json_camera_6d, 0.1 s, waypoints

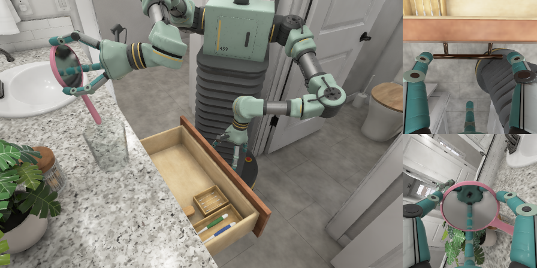R -312 -159 566, -99 14 7, 15 72 67, 108, tips 0 -63 147, 55 30 147, -53 29 147. L 122 88 999, -16 78 60, -88 -39 27, 142, tips 0 82 147, 71 -41 147, -71 -41 147. Camera 1516, 4 -74 -67
{"right": {"position": [-0.312, -0.159, 0.566], "rotation": [-0.044, -0.675, 0.737, 0.151, 0.725, 0.672], "gripper": 0.108, "thumb": [0.000, -0.063, 0.147], "index": [0.055, 0.030, 0.147], "middle": [-0.053, 0.029, 0.147]}, "left": {"position": [0.122, 0.088, 0.999], "rotation": [-0.447, 0.486, -0.751, -0.880, -0.390, 0.271], "gripper": 0.142, "thumb": [0.000, 0.082, 0.147], "index": [0.071, -0.041, 0.147], "middle": [-0.071, -0.041, 0.147]}}

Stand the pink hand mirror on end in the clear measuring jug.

{"right": {"position": [-0.311, -0.151, 0.573], "rotation": [-0.039, -0.670, 0.742, 0.157, 0.729, 0.666], "gripper": 0.093, "thumb": [0.000, -0.048, 0.148], "index": [0.028, 0.017, 0.146], "middle": [-0.028, 0.018, 0.145]}, "left": {"position": [0.122, 0.088, 1.000], "rotation": [-0.446, 0.486, -0.751, -0.880, -0.390, 0.271], "gripper": 0.142, "thumb": [0.000, 0.082, 0.147], "index": [0.071, -0.041, 0.147], "middle": [-0.071, -0.041, 0.147]}}
